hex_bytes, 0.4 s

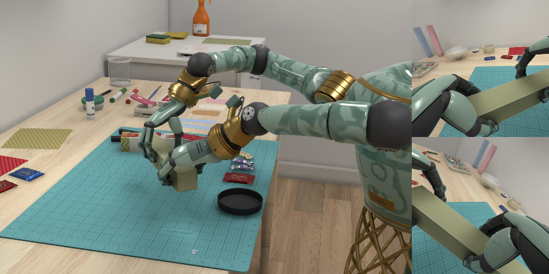R -78 411 968, 8 97 -23, -93 -1 -36, 34, tips 13 15 104, 18 61 105, 3 62 105. L -41 411 875, -21 82 54, 93 0 36, 38, tips 12 -12 104, 17 -63 106, 3 -63 105. Camera 517, 1 36 93, 100 -2 0

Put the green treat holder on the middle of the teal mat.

800800800800800800C1D80080080080080080080080080088980B70680080080047C7FF861800800782800800774800
